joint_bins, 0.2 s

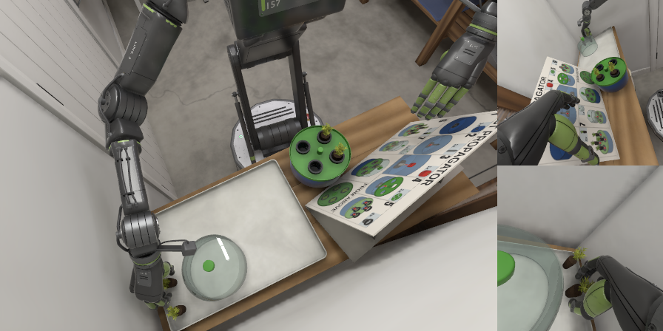R joints 41 48 -35 66 37 -57 34, 591 -482 51, 0 0 -100, 90 -43 0, 39, tips 15 20 124, 24 74 125, 6 73 125, -9 40 66, -21 39 60. L joints 28 79 -24 130 90 -63 -9, 363 247 218, 1 1 -100, -60 80 0, 96, tips 15 12 123, 21 -106 124, 4 -106 125, -13 -107 122, -28 -104 102. Torso joints 464. Base. Camera 654 -213 811, -38 2 -93, 27 96 -9

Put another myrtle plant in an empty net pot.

128 128 128 127 128 129 128 102 128 128 128 128 128 128 128 128 128 128 128 128 128 128 128 128 128 128 128 128 128 128 255 128 128 128 128 128 128 128 128 128 128 128 128 128 128 128 128 128 128 128
